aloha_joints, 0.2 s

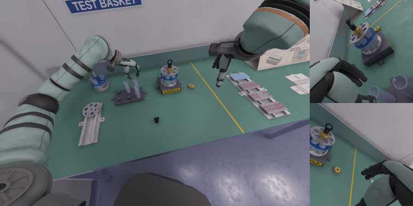R joints 134 63 -99 115 -121 82 -121, 527 -99 230, 0 0 -100, 100 0 0, 81, tips 13 -10 103, 18 89 104, 3 90 105. L joints 60 63 -25 93 107 -87 15, 599 262 114, 0 0 -100, -72 69 0, 29, tips 13 -19 105, 18 -60 106, 3 -61 106. Torso joints 159. Base. Camera 198 22 463, 57 19 -80, 24 -97 -6
[1.047, 1.104, -0.439, 1.624, 1.874, -1.523, 0.259, 0.36, 0.013, -0.019, 0.105, 0.018, -0.060, 0.106, 0.003, -0.061, 0.106, 2.344, 1.106, -1.726, 2.007, -2.106, 1.430, -2.107, 1.00, 0.013, -0.010, 0.103, 0.018, 0.089, 0.104, 0.003, 0.090, 0.105, 0.159, 0.000, 0.000, 0.000]

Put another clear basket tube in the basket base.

[1.041, 1.101, -0.439, 1.623, 1.868, -1.518, 0.253, 0.41, 0.013, -0.016, 0.105, 0.018, -0.063, 0.106, 0.003, -0.063, 0.106, 2.344, 1.105, -1.726, 2.006, -2.106, 1.430, -2.107, 1.00, 0.013, -0.010, 0.103, 0.018, 0.089, 0.104, 0.003, 0.090, 0.105, 0.159, 0.000, 0.000, 0.000]
